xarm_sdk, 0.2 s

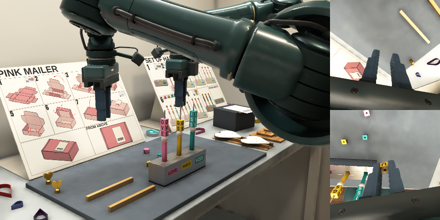R 504 -99 169, 0 0 -100, 28 -96 0, 13. L 553 137 168, 0 -1 -100, -50 87 -1, 21. Base. Camera -101 686 370, 63 -75 -22, -76 -65 1
right.set_servo_cartesian([503.7, -99.3, 169.3, 179.7, -0.2, 16.4])
right.set_gripper_position(100)
left.set_servo_cartesian([552.5, 136.6, 167.9, -179.7, -0.3, -150.3])
left.set_gripper_position(162)
base.move(0.0, 0.0, 0.0)

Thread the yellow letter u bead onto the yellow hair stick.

right.set_servo_cartesian([479.7, -67.5, 198.4, 179.6, 0.0, 11.5])
right.set_gripper_position(65)
left.set_servo_cartesian([566.2, 156.7, 157.3, -179.4, 0.1, -141.2])
base.move(-0.2, -0.1, 0.0)
